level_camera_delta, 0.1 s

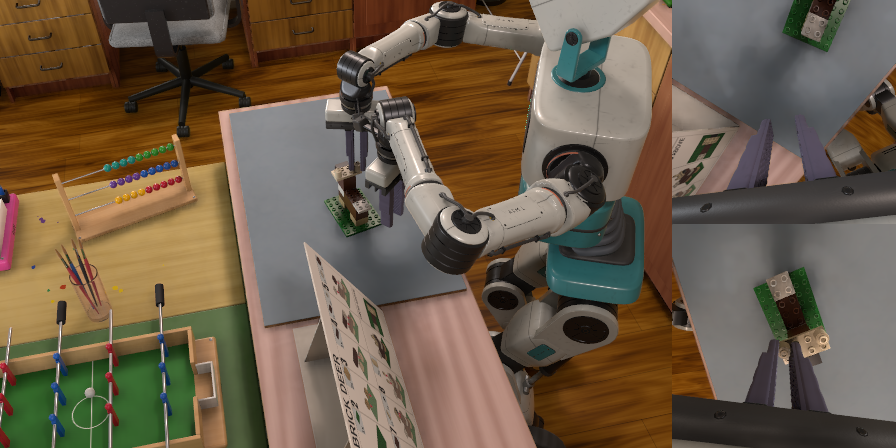R 10 1154 1255, 0 100 0, -100 0 10, 14. L 77 1115 1057, 0 100 0, 58 0 81, 29. Base. Camera 2112, -2 73 68, 100 3 0

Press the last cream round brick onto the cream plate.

R500499500500500500540 L500500500 B500500500
